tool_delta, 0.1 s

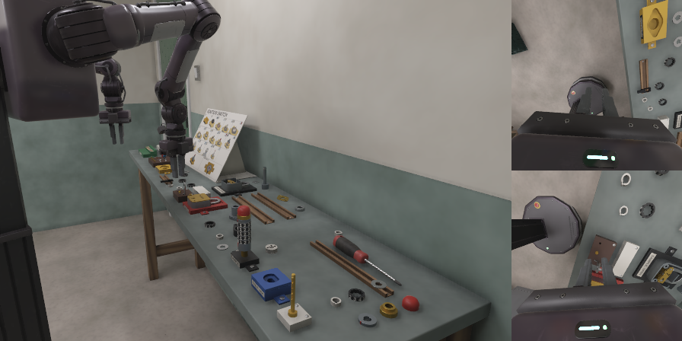R -270 317 1169, 0 100 0, 62 0 78, 18. L -555 240 1391, 0 100 0, 99 0 11, 18. Base. Camera 411, 0 26 97, 100 1 0

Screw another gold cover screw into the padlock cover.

R500500508 L500500500500500500500 B500500500
